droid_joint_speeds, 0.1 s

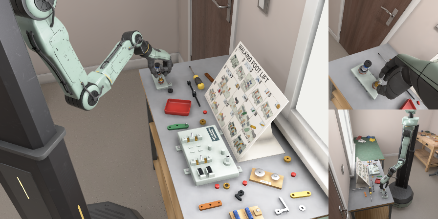R joints 7 8 97 -20 -72 32, 621 -121 78, 2 -2 -100, 78 -63 3, 22, tips 19 35 148, 30 77 150, 8 77 150, -14 48 80. Torso joints 735. Base. Camera -578 -664 965, 70 31 -65, 37 -93 -5

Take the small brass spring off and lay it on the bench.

[-0.01, 0.02, -0.20, -0.03, 0.17, 0.08, 0.81, 0.000, 0.000, 0.000, 0.000, 0.000, 0.000, 0.000, 0.000, 0.000, 0.000, 0.000, 0.000, 0.000, 0.000, 0.000, 0.00]
